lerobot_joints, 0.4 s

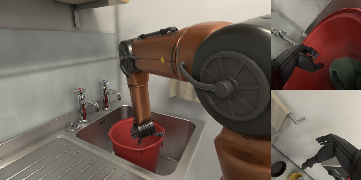R joints -25 28 21 91 -59 60 66, 484 64 1360, 0 0 -100, 100 0 0, 81, tips 13 -10 103, 18 89 104, 3 90 105, -11 90 102. L joints 54 69 -2 90 -2 -45 -12, 403 558 834, 17 17 -97, -67 -70 -24, 27, tips 13 -20 104, 18 -59 105, 4 -60 105, -10 -57 102. Torso joints 303. Camera -182 203 1324, 80 51 -31, 53 -85 -1
{"right_j1.pos": -25.3, "right_j2.pos": 28.5, "right_j3.pos": 21.4, "right_j4.pos": 90.6, "right_j5.pos": -58.6, "right_j6.pos": 59.8, "right_j7.pos": 66.5, "right_grip.pos": 100, "right_thumb_x.pos": 12.5, "right_thumb_y.pos": -10.3, "right_thumb_z.pos": 103.3, "right_index_x.pos": 17.8, "right_index_y.pos": 89.0, "right_index_z.pos": 104.3, "right_middle_x.pos": 3.3, "right_middle_y.pos": 89.6, "right_middle_z.pos": 105.3, "right_ring_x.pos": -10.6, "right_ring_y.pos": 89.9, "right_ring_z.pos": 102.2, "left_j1.pos": 53.9, "left_j2.pos": 69.3, "left_j3.pos": -1.6, "left_j4.pos": 89.6, "left_j5.pos": -1.7, "left_j6.pos": -45.2, "left_j7.pos": -12.3, "left_grip.pos": 33, "left_thumb_x.pos": 12.8, "left_thumb_y.pos": -19.7, "left_thumb_z.pos": 104.1, "left_index_x.pos": 17.8, "left_index_y.pos": -58.5, "left_index_z.pos": 104.9, "left_middle_x.pos": 3.6, "left_middle_y.pos": -59.9, "left_middle_z.pos": 104.7, "left_ring_x.pos": -10.4, "left_ring_y.pos": -57.0, "left_ring_z.pos": 102.3, "t1.pos": 302.8}

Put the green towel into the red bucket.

{"right_j1.pos": -25.3, "right_j2.pos": 28.4, "right_j3.pos": 21.4, "right_j4.pos": 90.7, "right_j5.pos": -58.6, "right_j6.pos": 59.8, "right_j7.pos": 66.5, "right_grip.pos": 100, "right_thumb_x.pos": 12.5, "right_thumb_y.pos": -10.3, "right_thumb_z.pos": 103.3, "right_index_x.pos": 17.8, "right_index_y.pos": 89.0, "right_index_z.pos": 104.3, "right_middle_x.pos": 3.3, "right_middle_y.pos": 89.6, "right_middle_z.pos": 105.3, "right_ring_x.pos": -10.6, "right_ring_y.pos": 89.9, "right_ring_z.pos": 102.2, "left_j1.pos": 53.5, "left_j2.pos": 66.7, "left_j3.pos": -1.7, "left_j4.pos": 92.5, "left_j5.pos": -1.3, "left_j6.pos": -45.5, "left_j7.pos": -12.5, "left_grip.pos": 66, "left_thumb_x.pos": 12.8, "left_thumb_y.pos": -1.9, "left_thumb_z.pos": 104.7, "left_index_x.pos": 17.9, "left_index_y.pos": -76.6, "left_index_z.pos": 105.3, "left_middle_x.pos": 3.4, "left_middle_y.pos": -76.4, "left_middle_z.pos": 105.5, "left_ring_x.pos": -10.5, "left_ring_y.pos": -76.4, "left_ring_z.pos": 101.9, "t1.pos": 302.8}
